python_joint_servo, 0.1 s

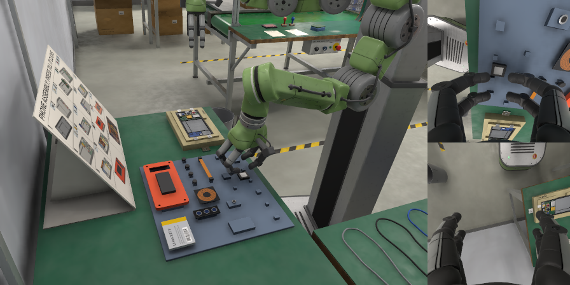R joints 6 -23 94 46 106 163 10, 472 -241 213, 0 0 -100, 0 100 0, 126, tips 18 -74 147, 18 74 147, -18 74 147, -18 -74 147. L joints 21 -20 30 98 138 137 -48, 386 271 23, 6 -16 -99, 93 37 0, 26, tips 18 21 131, 18 -21 130, -18 -21 131, -18 21 131. Torso joints 748. Camera 558 938 537, -12 -83 -54, -99 12 5
right.servo_j([0.110, -0.396, 1.647, 0.807, 1.857, 2.849, 0.176])
right.gripper.move(0.126)
right.move_thumb(0.018, -0.074, 0.147)
right.move_index(0.018, 0.074, 0.147)
right.move_middle(-0.018, 0.074, 0.147)
right.move_ring(-0.018, -0.074, 0.147)
left.servo_j([0.371, -0.349, 0.531, 1.703, 2.415, 2.394, -0.839])
left.gripper.move(0.026)
left.move_thumb(0.018, 0.021, 0.131)
left.move_index(0.018, -0.021, 0.130)
left.move_middle(-0.018, -0.021, 0.131)
left.move_ring(-0.018, 0.021, 0.131)
torso.move(0.748)

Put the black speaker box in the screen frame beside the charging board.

left.servo_j([0.339, -0.361, 0.547, 1.683, 2.377, 2.386, -0.955])
